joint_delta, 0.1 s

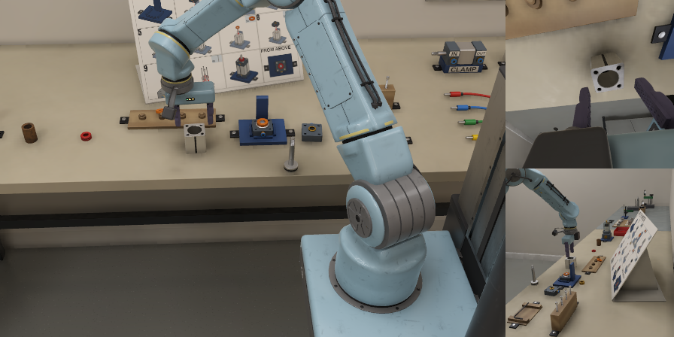R joints 66 44 27 96 -41 55 44, 423 -408 80, 0 0 -100, -100 -7 0, 60. Torso joints 535. Camera 323 706 901, -4 -75 -66, -100 5 1

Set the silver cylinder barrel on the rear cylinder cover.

R500503498503500492504500
